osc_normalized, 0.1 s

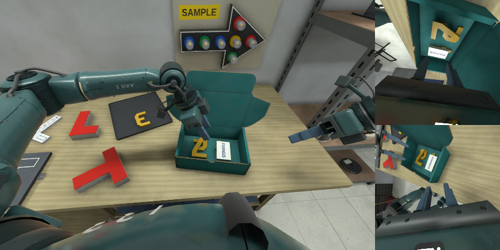R 439 -193 186, 8 58 -81, 69 -62 -37, 30. L 451 51 130, 7 -46 -88, 99 14 0, 42. Base. Head 15 46. Camera 107 21 508, 67 18 -72, 26 -97 0

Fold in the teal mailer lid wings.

[0.018, 0.024, 0.027, 0.053, -0.057, 0.075, 0.45, -0.028, 0.128, 0.039, -0.039, 0.009, 0.002, 0.23, 0.000, 0.000, 0.000, 0.000, 0.000]
